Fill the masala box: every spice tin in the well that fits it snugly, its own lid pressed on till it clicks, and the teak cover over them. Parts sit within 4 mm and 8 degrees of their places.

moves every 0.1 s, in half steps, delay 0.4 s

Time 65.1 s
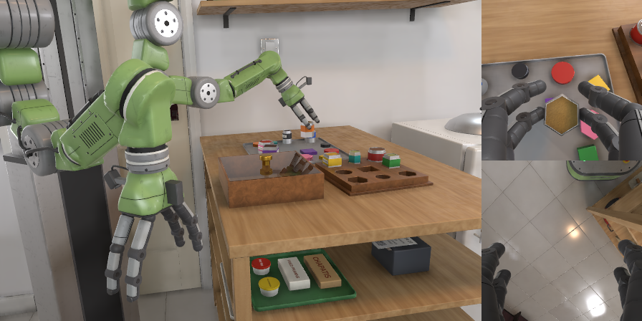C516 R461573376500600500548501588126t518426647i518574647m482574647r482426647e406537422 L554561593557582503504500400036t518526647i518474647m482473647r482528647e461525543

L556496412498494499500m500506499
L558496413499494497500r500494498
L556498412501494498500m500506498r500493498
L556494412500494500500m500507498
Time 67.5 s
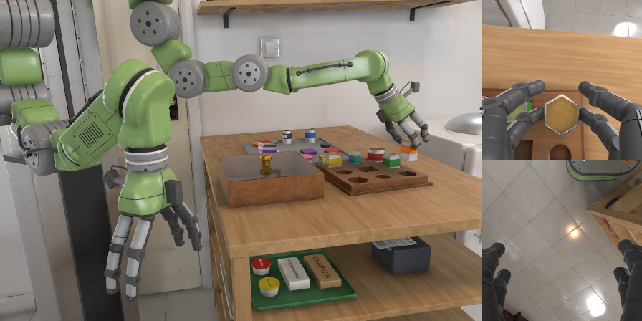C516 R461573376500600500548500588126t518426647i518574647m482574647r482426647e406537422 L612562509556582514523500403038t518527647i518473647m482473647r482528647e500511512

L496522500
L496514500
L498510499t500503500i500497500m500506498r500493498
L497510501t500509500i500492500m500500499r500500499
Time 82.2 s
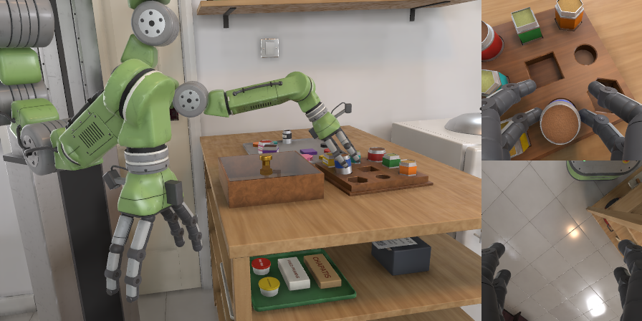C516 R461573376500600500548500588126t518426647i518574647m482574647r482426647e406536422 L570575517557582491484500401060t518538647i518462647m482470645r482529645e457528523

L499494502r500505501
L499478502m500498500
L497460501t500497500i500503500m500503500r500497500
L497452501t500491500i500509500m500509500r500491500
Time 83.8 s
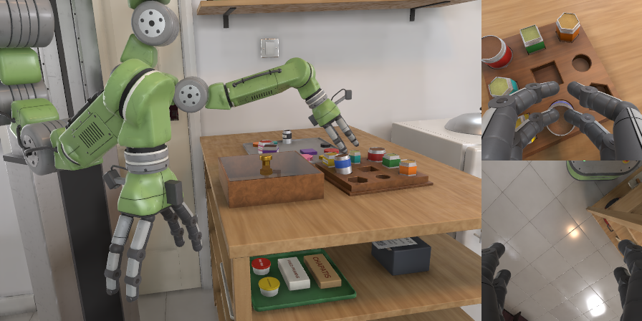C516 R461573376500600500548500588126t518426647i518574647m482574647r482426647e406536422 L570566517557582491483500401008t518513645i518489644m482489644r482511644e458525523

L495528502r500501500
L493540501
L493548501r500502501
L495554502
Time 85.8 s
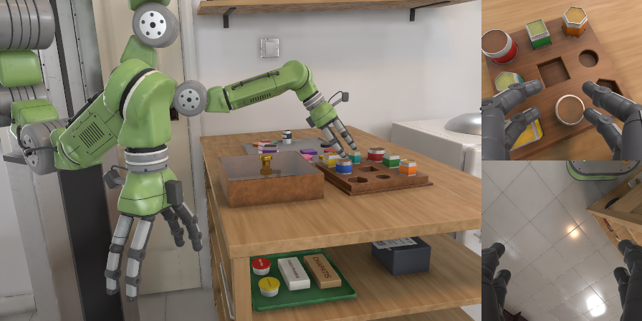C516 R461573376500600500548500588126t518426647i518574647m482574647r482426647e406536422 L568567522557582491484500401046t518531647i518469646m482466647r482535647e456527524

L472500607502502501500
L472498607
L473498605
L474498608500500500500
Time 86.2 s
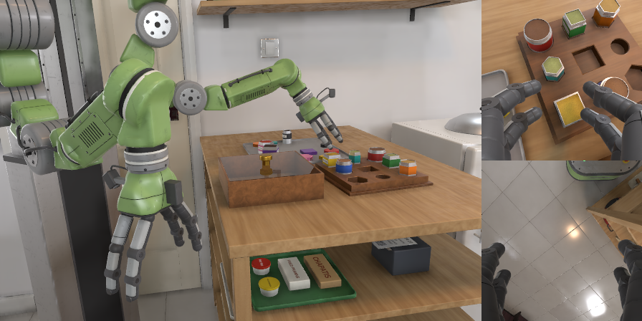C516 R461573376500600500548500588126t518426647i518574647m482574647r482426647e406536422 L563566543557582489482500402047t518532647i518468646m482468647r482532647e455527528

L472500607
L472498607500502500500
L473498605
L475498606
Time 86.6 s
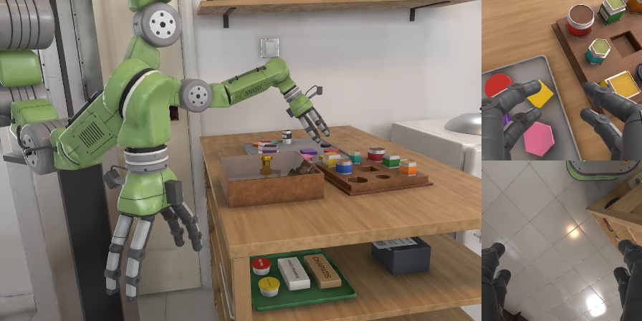C516 R461573376500600500548500588126t518426647i518574647m482574647r482426647e406536422 L558566566556582489481500402047t518532647i518468646m482468647r482532647e457526534

L472498607503500499500
L472498607
L473498605502502501500
L473500605
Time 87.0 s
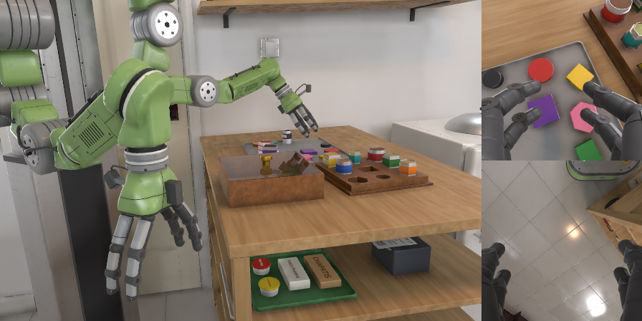C516 R461573376500600500548500588126t518426647i518574647m482574647r482426647e406536422 L553566589556582487479499402047t518532647i518468646m482468647r482532647e461524545

L473502605
L473504600
L475504592503500499500
L481506571
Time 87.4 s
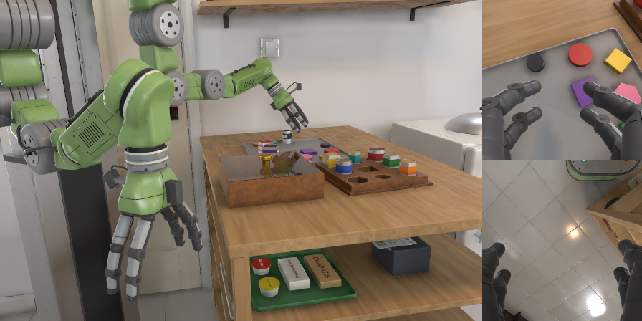C516 R461573376500600500548500588126t518426647i518574647m482574647r482426647e406536422 L548567612556582487478499402047t518532647i518468646m482468647r482532647e465520559

L486506547
L491502522
Le501516507
L498498499500500500500
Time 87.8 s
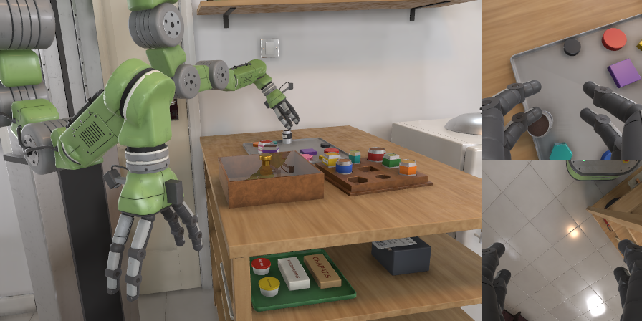C516 R461573376500600500548500588126t518426647i518574647m482574647r482426647e406536422 L542568634556582486477499403047t518532647i518468646m482468647r482532647e468513576

hold
hold
hold
hold
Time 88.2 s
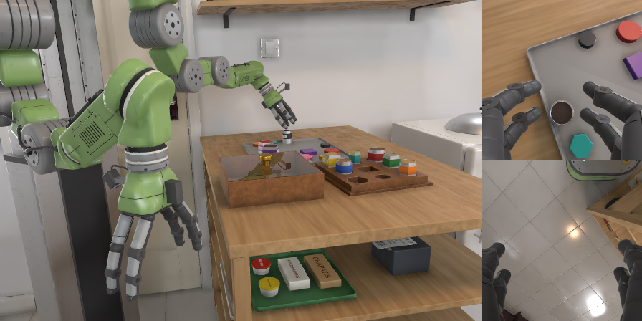C516 R461573376500600500548500588126t518426647i518574647m482574647r482426647e406536422 L541569641556582487477500403047t518532647i518468646m482468647r482532647e469512581

L499518497
L499536497
L497540496
L498530499
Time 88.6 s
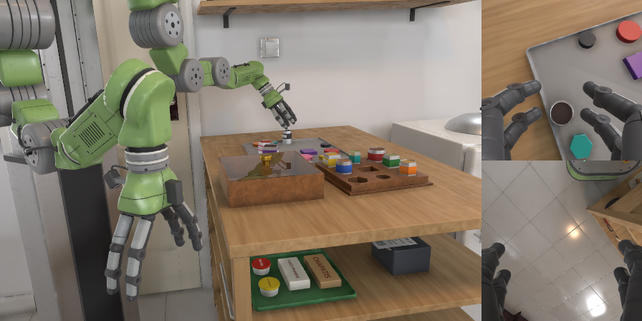C516 R461573376500600500548500588126t518426647i518574647m482574647r482426647e406536422 L541569641556582487477500403047t518532647i518468646m482468647r482532647e469512581

L498516499
hold
hold
Lt500497500i500503500m500503500r500497500
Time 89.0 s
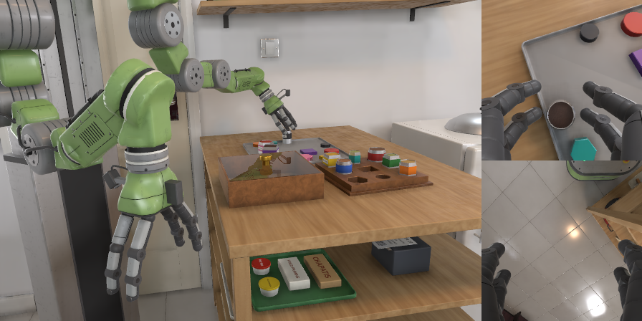C516 R461573376500600500548500588126t518426647i518574647m482574647r482426647e406536422 L541576640556582486477500403047t518532647i518468646m482468647r482532647e469514581

Lt500495500i500505500m500506500r500495500
Lt500495500r500495500
Lt500495500i500505500m500506500r500495500
Lt500495500i500505500m500505500r500495500
Lt500499500i500501500m500502500r500499500
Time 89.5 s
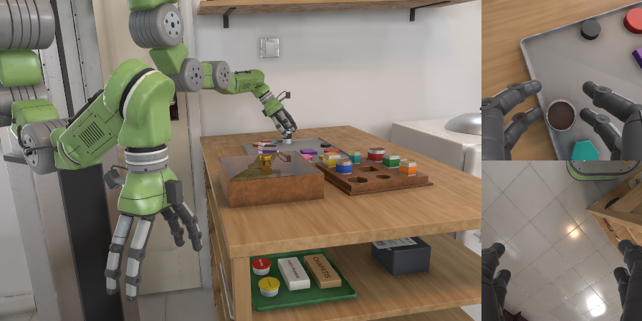C516 R461573376500600500548500588126t518426647i518574647m482574647r482426647e406536422 L541577640556582487477500403047t518531647i518469646m482468647r482531647e469515581

L496498498t500493497i500510497m500512496r500488496
Lt500486495i500520493m500523492r500477492
L496494498t500483493i500525490m500529488r500471488
L499472497t500489496i500516493m500527489r500474490
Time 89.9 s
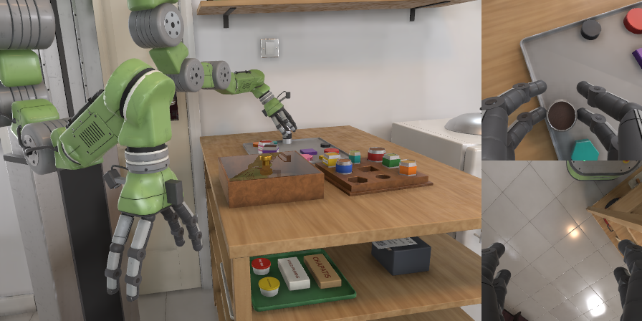C516 R461573376500600500548500588126t518426647i518574647m482574647r482426647e406536422 L541577640556582487477500403032t518524647i518475646m482474647r482526647e469515581

L501450489t500511505i500485506m500502500r500498501e499494488
L511434463e498500468
L521432434m500503500r500497500e500506451
L530446412t500504501e501514438
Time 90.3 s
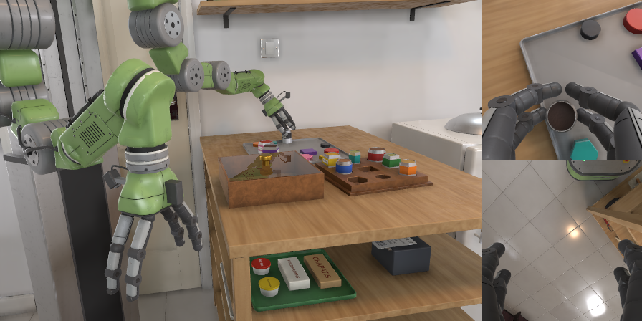C516 R461573376500600500548500588126t518426647i518574647m482574647r482426647e406536422 L541577640556582487477500403003t518511642i518492641m482476646r482524646e469515581

L536468399m500505499r500494499
L539484392m500506499r500494499
L539490392r500493499
L538494394m500507499
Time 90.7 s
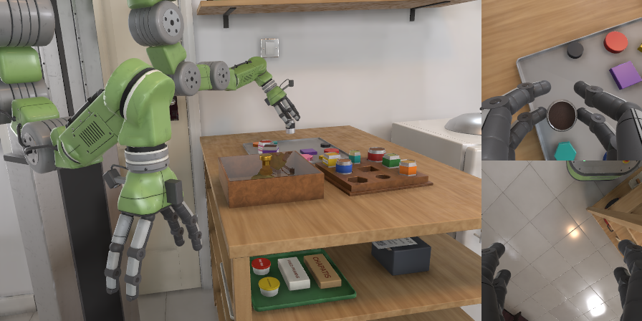C516 R461573376499600500548501588126t518426647i518574647m482574647r482426647e406536422 L544564631556582487477500403027t518522647i518479646m482474647r482526647e469515575

L538496394r500493498
L536496393m500508498r500492498
L537496391m500509498
L539496392r500492498
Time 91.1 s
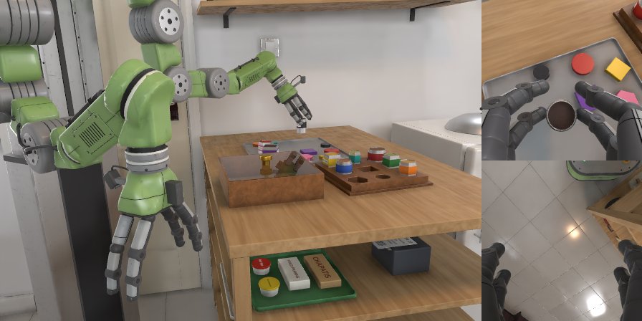C516 R461573376500600500548501588126t518426647i518574647m482574647r482426647e406536422 L552561611556582487477500403029t518522647i518478646m482474647r482525648e468520560

L539496392m500510497r500491497
L538496394
L536496393m500511497
L536496395m500511497r500490497
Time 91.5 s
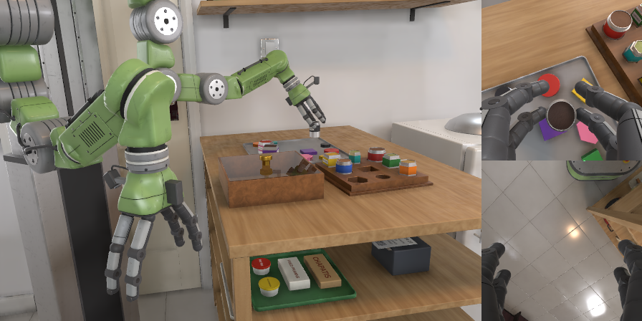C516 R461573376500600500548501588126t518426647i518574647m482574647r482426647e406536423 L562560585556582487477500403029t518522647i518478647m482475648r482525647e467523548

L536496393
L538494394m500512496r500489497
L538496394
L538496394m500513496r500488497
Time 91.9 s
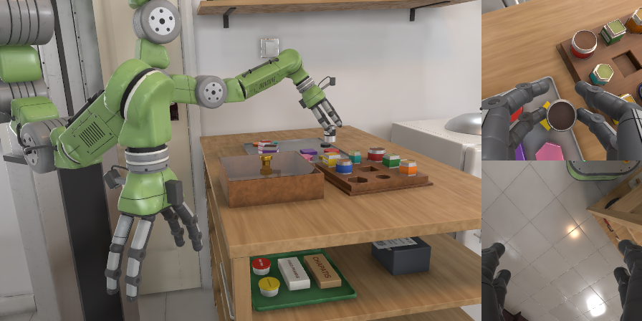C516 R461573376500600500548501588126t518426647i518574647m482574647r482426647e406536423 L570560563556582487477500403029t518522647i518478647m482475647r482525647e467525538

L538496394r500488496
L536498395m500513496r500487496
L536500395
L537504398m500514496r500486496
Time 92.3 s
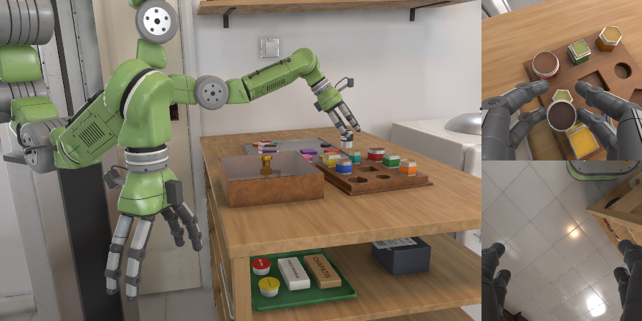C516 R461573376500600500548501588126t518426647i518574647m482574647r482426647e405536423 L579559540556582487477500403029t518522647i518478647m482475647r482525647e470524531

L533504405
L525506426m500515496
L516506450r500485496
L505502476m500515495
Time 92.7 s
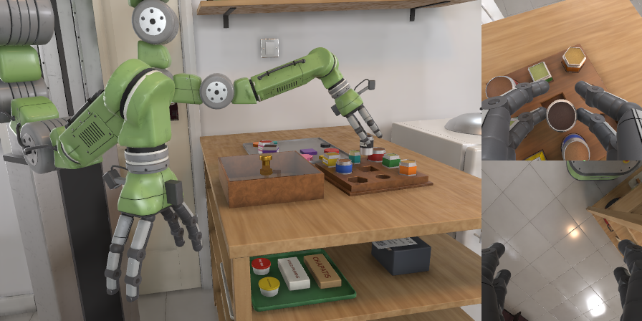C516 R461573376500600500548500588126t518426647i518574647m482574647r482426647e405536423 L586560520556582487477500403029t518522647i518478647m482475647r482525647e476523524

Lm500516495r500484496
L497496501
Lr500484495
Lm500517495r500483495
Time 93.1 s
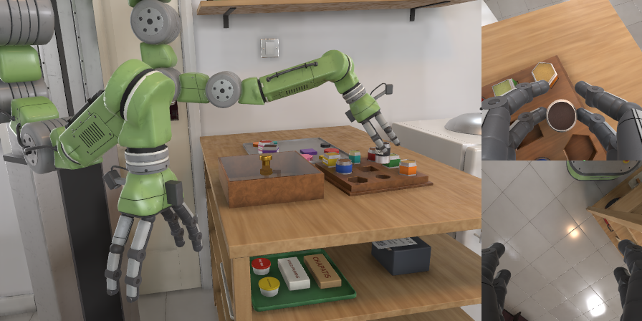C516 R461573376500600500548500588126t518426647i518574647m482574647r482426647e405536423 L593562503556582487477500403029t518522647i518478647m482475647r482525647e481522519

L498500499e503506499
L500518500e503512499
L501540503m500518494r500482494e502518501
L501548503
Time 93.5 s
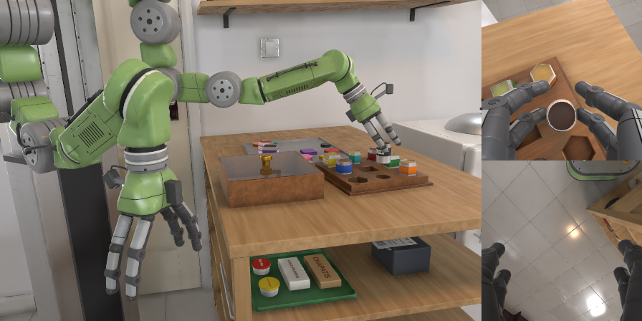C516 R461573376500600500548500588126t518426647i518574647m482574647r482426647e405536423 L593561503556582487477500403029t518522647i518478647m482476647r482525647e482521518

L499542502
L497530501m500519494r500481494
L496522500
L496512498500512500500
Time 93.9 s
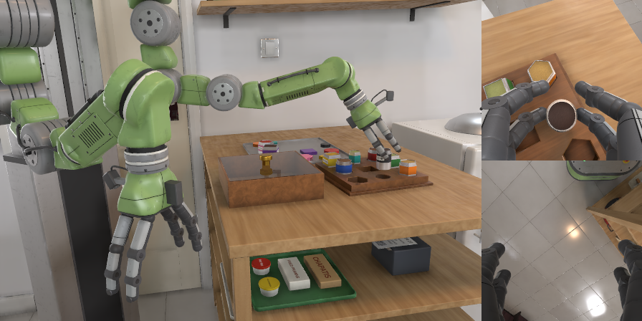C516 R461573376500600500548500588126t518426647i518574647m482574647r482426647e405536423 L593567503556582487477500403029t518522647i518478647m482476647r482525647e482524518

L498510499500524500500m500520494r500480494
L498508499500532500500
L498510499500534500500r500479493
L497508501500534500500m500520494
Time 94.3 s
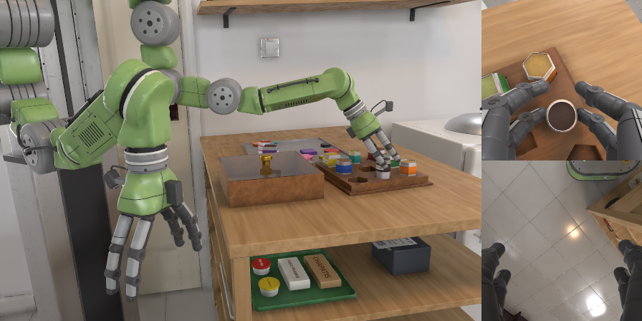C516 R461573376500600500548500588126t518426647i518574647m482574647r482426647e405536423 L593573503556582486476500403029t518522647i518478647m482476647r482524647e481526518

L496508500500534500500
L496508500502536501500m500520494r500478493
L495508502501534503500t500502500i500498500m500519494r500480493
L494508504499522502500m500518494
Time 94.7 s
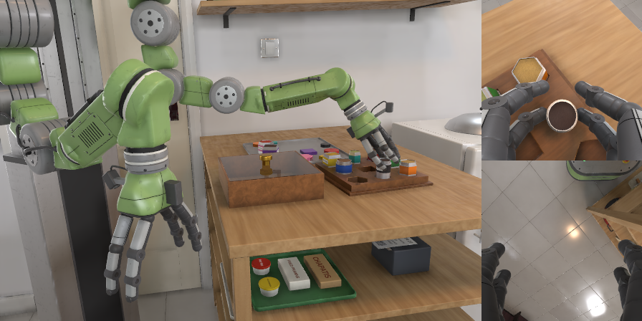C516 R461573376500600500548500588126t518426647i518574647m482574647r482426647e406536422 L594573502552581474456500410029t518522647i518478647m482476647r482525647e483526521

L493508505500506500500
L493508505502498501500t500506500i500494500m500511496r500485494
Lt500510500i500490500m500505497r500491495
Lm500503497r500493495
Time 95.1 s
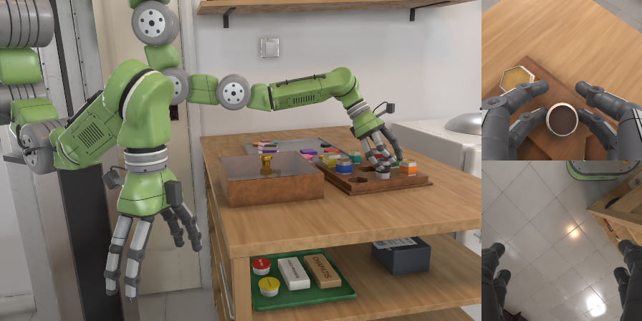C516 R461573376500600500548500588126t518426647i518574647m482574647r482426647e405536423 L594574501545581463436500423031t518523647i518477647m482477646r482525647e488524523

L496506505m500502498r500494497
Lm500500499r500496498
Lm500498500r500497499
Lm500497500r500498499
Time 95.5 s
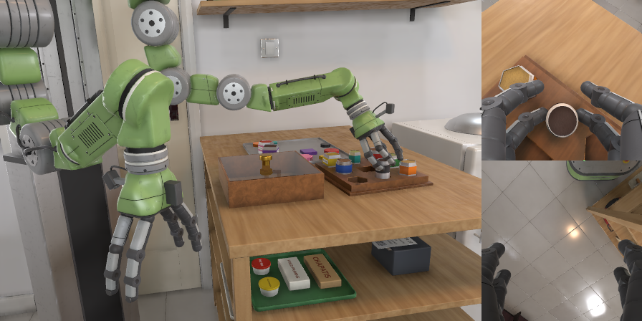C516 R461573376500600500548500588126t518426647i518574647m482574647r482426647e405536423 L593574501545581463437500423042t518529647i518471647m482477646r482525646e488524523

L496500505m500496501r500499500
L496484503m500494501r500501500
L496462503t500498500i500502500m500499502r500499501
L497452501t500492500i500507500m500506501r500501501
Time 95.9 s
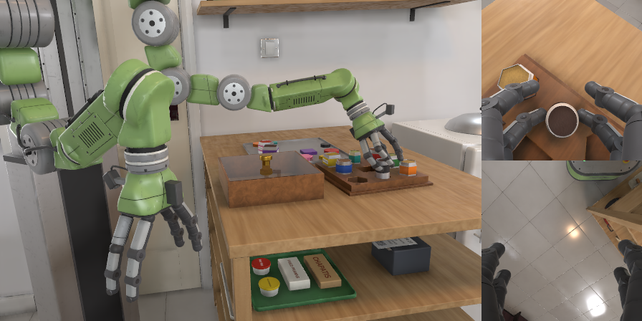C516 R461573376500600500548500588126t518426647i518574647m482574647r482426647e405536423 L593575501545582463436500423052t518534647i518466647m482474645r482526645e488524523

L497456501t500488500i500512500m500511501r500502502
L498472499t500488500i500512500m500512500r500503501
Lt500488500i500512500m500511500
L498498499t500495500i500511500m500505500
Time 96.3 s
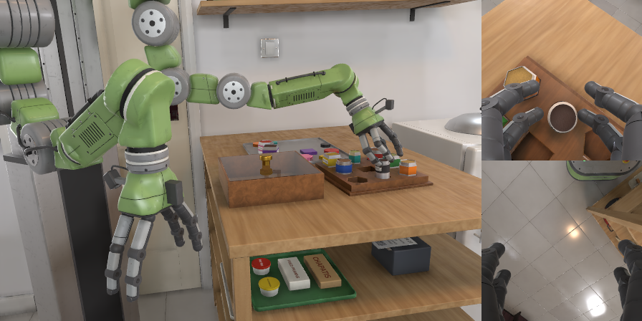C516 R461573376500600500548500588126t518426647i518574647m482574647r482426647e405536423 L593570502545582464436500423050t518533647i518467647m482470646r482528645e488523523

Lt500494500i500505500m500504500
Lt500497499i500504499m500504499r500496500
Lt500487495i500516493m500518492r500481495
Lt500499500i500502500m500501500r500497500
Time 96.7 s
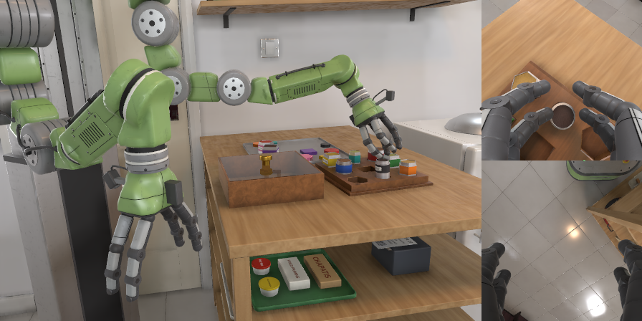C516 R461573376500600500548500588126t518426647i518574647m482574647r482426647e405536423 L593566502544582464436500423021t518518647i518481647m482484647r482530646e488521523

Lr500497501
Lr500497502
Lt500496499i500505499m500504499r500494499
Lt500483492i500523488m500522488r500477490
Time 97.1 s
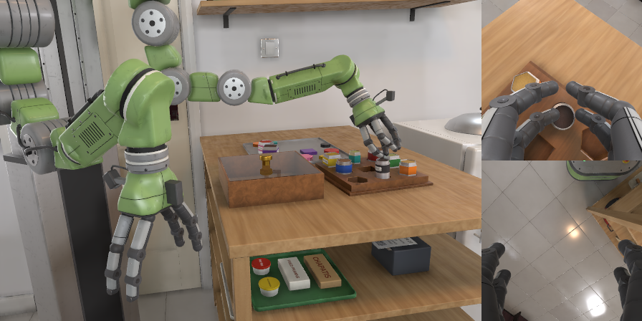C516 R461573376500600500548500588126t518426647i518574647m482574647r482426647e405536423 L593566502544582463436500423001t518509644i518492644m482494643r482521645e488521523

Lt500501500i500498500m500498500r500498500
L496508500i500492503m500491503r500501503
L491520500r500503504
L491530500t500503501
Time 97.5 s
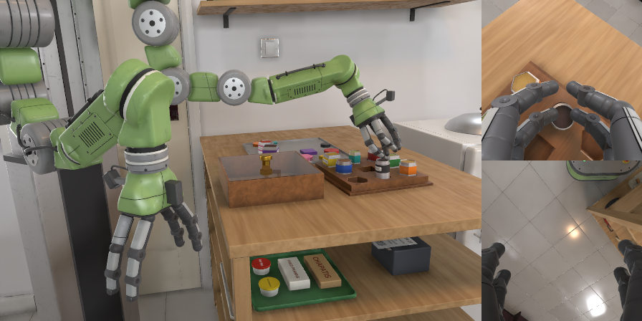C516 R461573376500600500548500588126t518426647i518574647m482574647r482426647e405536423 L593566502544582463436500423003t518510646i518491645m482491645r482517645e488521523

L493534501
L494546504m500497502
L496556505
L496550503r500500501
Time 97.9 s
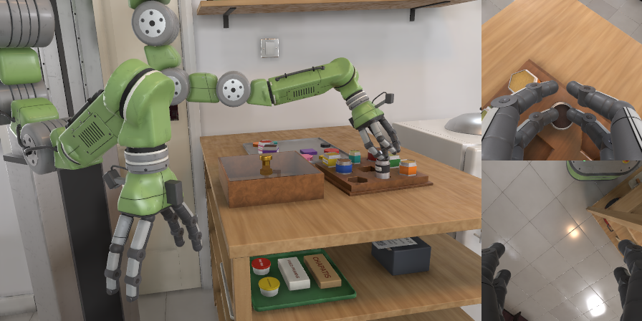C516 R461573376500600500548500588126t518426647i518574647m482574647r482426647e405536423 L593567501545581463436500423009t518513646i518488646m482489645r482514646e487522523

L495540502m500497502
Lr500501502
Lm500497503
Lm500497503r500502503
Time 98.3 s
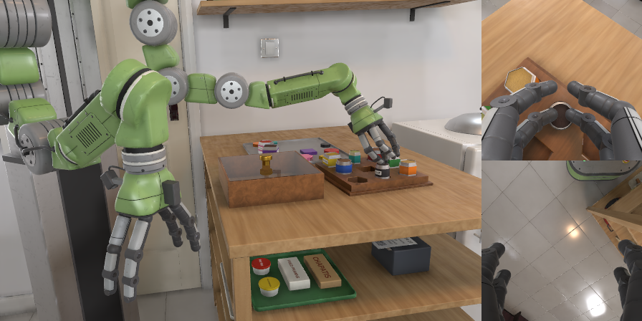C516 R461573376500600500548500588126t518426647i518574647m482574647r482426647e406536422 L593571501546581463436501423011t518513646i518487647m482488645r482512645e487523523

L494524504r500503503
L495504502t500501500i500498500m500495503r500505503
L496490503t500507500i500493500m500488502r500512502
L496480503t500512500i500487500m500481501r500520501
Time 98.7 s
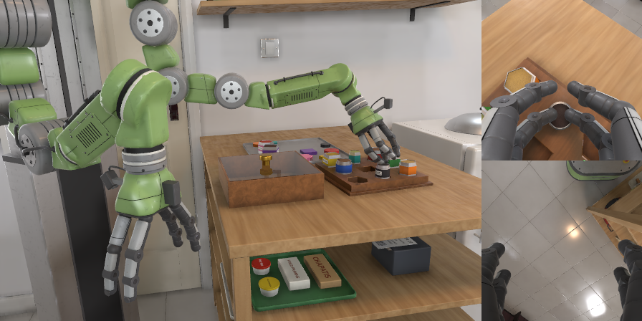C516 R461573376500600500548500588126t518426647i518574647m482574647r482426647e406536422 L592571501546581463437501423011t518513646i518487647m482487646r482512645e487524523

L486476515498502499500t500516500i500483500m500476499r500523499
L469480532t500517500i500482500r500518498
L450490553500506500500t500513500i500486500m500491499r500510499
L436494571500508500500
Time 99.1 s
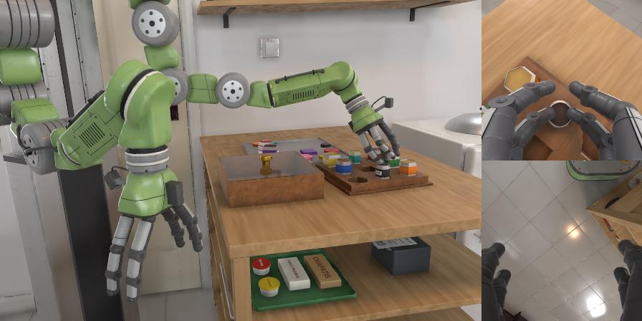C516 R462573376499600500548500588126t518426647i518574647m482574647r482426647e406536422 L592570502544582464436500423018t518517646i518483647m482481648r482518648e487523523

L429498581500508500500r500501500
L427498587500508500500
L425500586500508500500
L425500586499508502500
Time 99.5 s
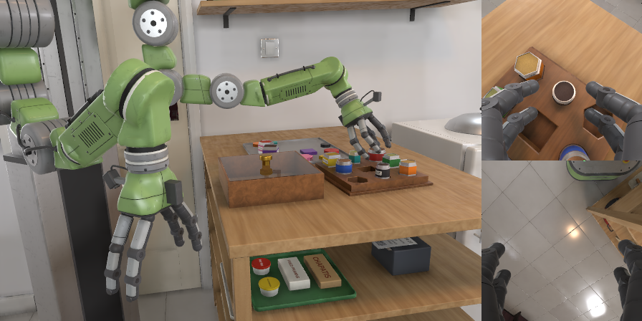C516 R461573376500600500548500588126t518426647i518574647m482574647r482426647e405536423 L585567510543582462434500425056t518536646i518464647m482462647r482538647e482523526

L425500586501510503500
L424498588502510501500
L424500588500510500500
L424500588499508502500
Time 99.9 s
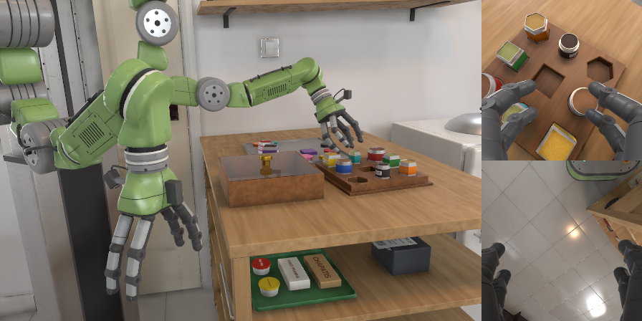C516 R461573376500600500548500588126t518426647i518574647m482574647r482426647e406536423 L569567528542581460430500428060t518538646i518462647m482462647r482538647e471526531

L424500588501508503500
L427498587502510501500
L425500586500510500500
L424500588499508502500
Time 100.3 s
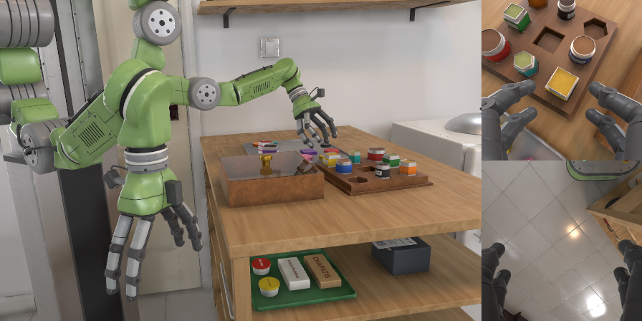C516 R461573376500600500548500588126t518426647i518574647m482574647r482426647e406536422 L556566544540581457426501433060t518538646i518462647m482462647r482538647e463526536

L424502588501508503500
L424502588502508501500
L427504587502508501500
L429508581501508503500
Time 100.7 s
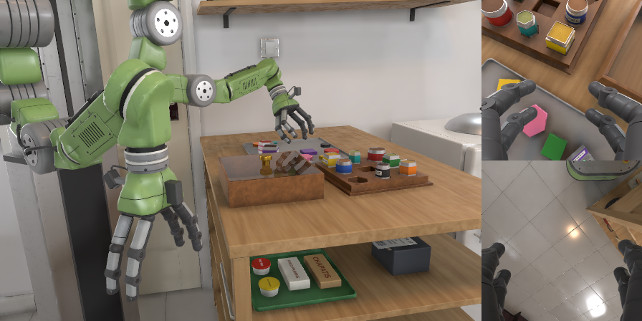C516 R461573376500600500548500588126t518426647i518574647m482574647r482426647e406536422 L538566565537581454422501438060t518538646i518462647m482462647r482538647e459524541

L442510565499508502500
L458508546
L476504526502502501500
hold
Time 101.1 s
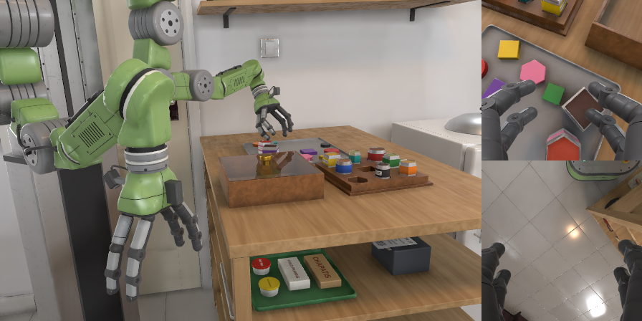C516 R461573376500600500548500588126t518426647i518574647m482574647r482426647e406536422 L524567581534581453419501442060t518538646i518462647m482462647r482538647e457521549

L496500500
hold
hold
L498512499
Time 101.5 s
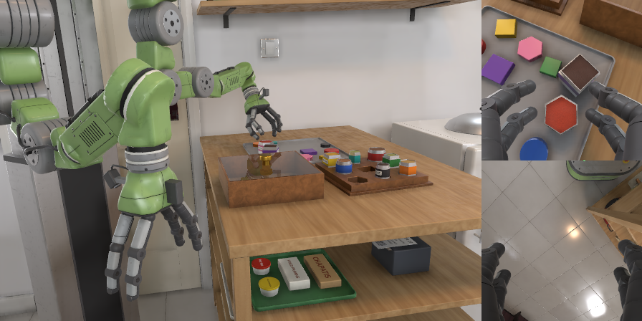C516 R461573376500600500548500588126t518426647i518574647m482574647r482426647e406536422 L515569592532581452417500445060t518538646i518462647m482462647r482538647e456519555

L498530499
L498538499
L498534499
L498520499
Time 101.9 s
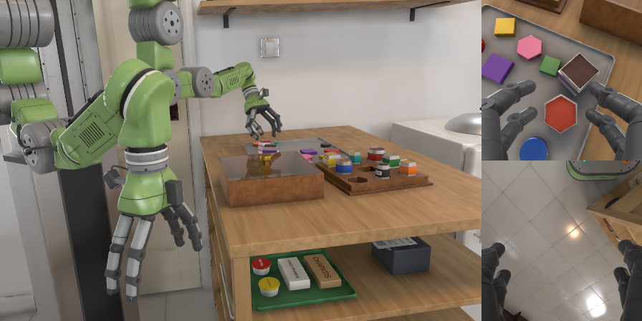C516 R461573376500600500548500588126t518426647i518574647m482574647r482426647e406536422 L515569592532582452417500445060t518538646i518462647m482462647r482538647e456519555

hold
L496500500
Lt500499500i500501500m500501500r500499500
L498498499t500495500i500505500m500505500r500495500
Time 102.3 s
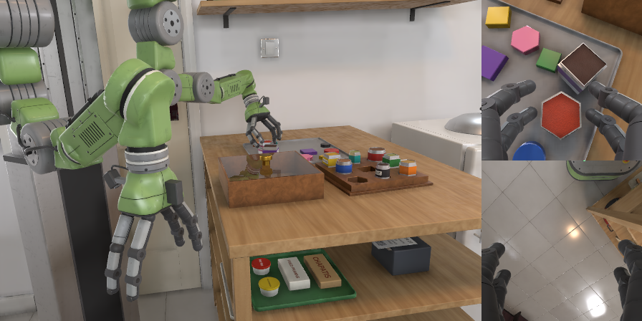C516 R461573376500600500548500588126t518426647i518574647m482574647r482426647e406536422 L515577592531582452416500445060t518538646i518462647m482462647r482538647e456523556

hold
Lt500495500i500505500m500505500r500495500
Lt500495500i500505500m500506500r500495500
Lt500499499i500503499m500503499r500497499
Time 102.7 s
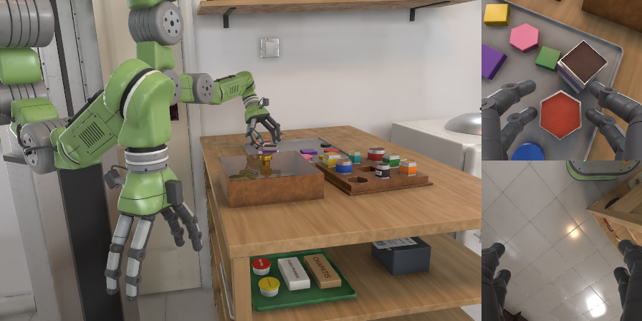C516 R461573376500600500548500588126t518426647i518574647m482574647r482426647e406536422 L515578592532582452417500445059t518537646i518462647m482462647r482538647e456523555

Lt500489498i500517496m500518496r500483496
Lt500479493i500531489m500532488r500468489
Lt500476491i500534486m500538484r500462485
Lt500508502i500488503m500502500r500498500
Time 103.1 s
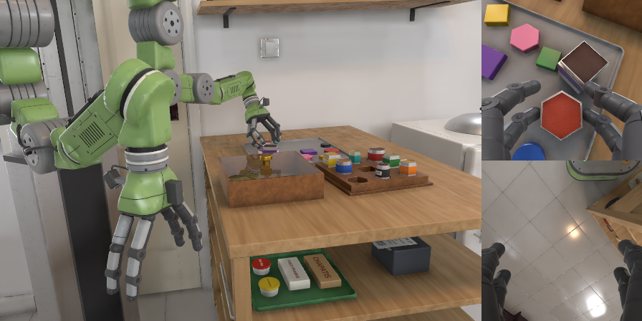C516 R461573376500600500548500588126t518426647i518574647m482574647r482426647e406536422 L515577592532582452417500445047t518531647i518468647m482468647r482533647e456523555

Lt500517506
Lr500497501
Li500490503r500496500
L496480498m500504500r500495500
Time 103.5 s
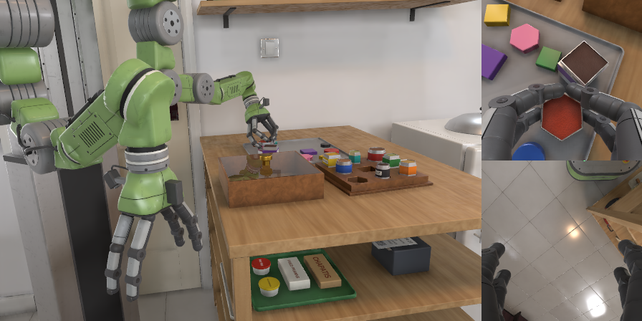C516 R461573376500600500548500588126t518426647i518574647m482574647r482426647e406536422 L515577592532582452417500445000t518510640i518497637m482470646r482531646e456523555

L496456498m500505499r500494499
L501428494m500506499
L508408484r500493499e502452492
Re500496500 L521412461m500507499e503472479
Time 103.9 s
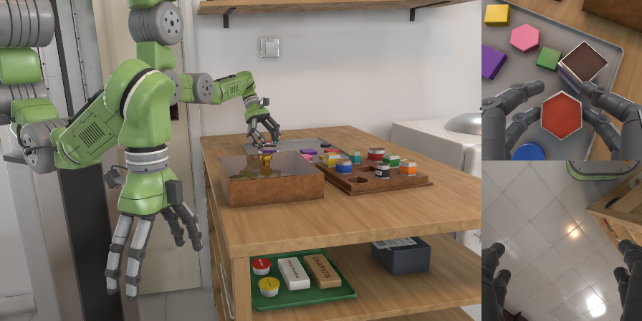C516 R461573376500600500548500588126t518426647i518574647m482574647r482426647e406536422 L515577592531582452417500445041t518529646i518472646m482468647r482532647e456523555

L536430435500498500500r500492499
L547454416498496499500m500508499
L555470406498494499500t500502501i500498500m500507499r500493499
L556486403t500502500r500494498
